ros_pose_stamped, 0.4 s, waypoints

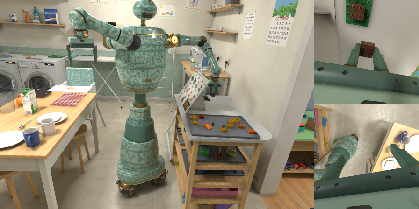R 336 -485 422, 0 0 -100, 0 -100 0, 110. L 239 589 80, -1 1 -100, 54 84 1, 30. Base. Camera 1389 -667 610, -80 48 -37, 50 87 5
right_pose: {position: {x: 0.3362, y: -0.4851, z: 0.4221}, orientation: {x: -1.000, y: 0.000, z: 0.000, w: 0.000}}
right_gripper: {position: 0.1100}
left_pose: {position: {x: 0.2385, y: 0.5895, z: 0.0800}, orientation: {x: -0.280, y: -0.960, z: -0.006, w: 0.005}}
left_gripper: {position: 0.0303}
base: {forward: 0.0000, left: 0.0000, turn_left: 0.000}

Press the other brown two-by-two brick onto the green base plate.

right_pose: {position: {x: 0.3362, y: -0.4846, z: 0.4223}, orientation: {x: -1.000, y: 0.000, z: 0.000, w: 0.000}}
left_pose: {position: {x: 0.2386, y: 0.5897, z: 0.0798}, orientation: {x: -0.280, y: -0.960, z: -0.006, w: 0.006}}
left_gripper: {position: 0.0000}
base: {forward: -0.0036, left: -0.0011, turn_left: 0.128}
